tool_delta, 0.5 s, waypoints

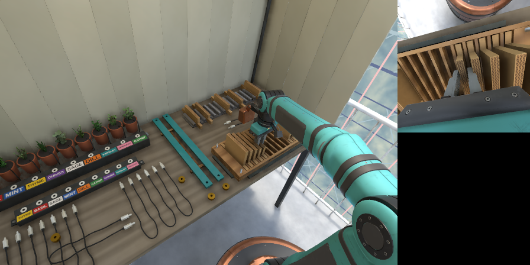R 280 734 683, 0 100 0, -83 0 -57, 19. Base. Camera 805, 2 70 71, 100 -3 0

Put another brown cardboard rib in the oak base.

R498499465500500500500 B500500500
